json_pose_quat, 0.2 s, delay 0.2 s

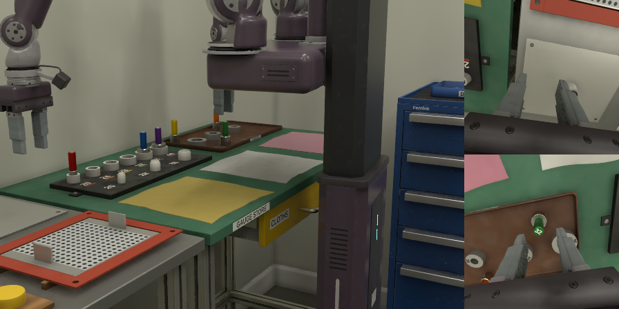R 326 -319 954, 1 0 -100, 11 99 1, 44. L 409 410 990, -1 -1 -100, 11 99 -1, 44. Base. Camera -465 1356 1262, 40 -88 -23, -91 -41 -1
{"right": {"position": [0.326, -0.319, 0.954], "rotation": [0.004, 0.057, 0.998, 0.003], "gripper": 0.044}, "left": {"position": [0.409, 0.410, 0.990], "rotation": [0.004, -0.055, -0.998, 0.005], "gripper": 0.044}, "base": [0.000, 0.000, 0.000]}

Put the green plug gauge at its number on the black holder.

{"right": {"position": [0.323, -0.325, 0.934], "rotation": [0.004, 0.057, 0.998, 0.000]}, "left": {"rotation": [0.004, -0.055, -0.998, 0.004]}}
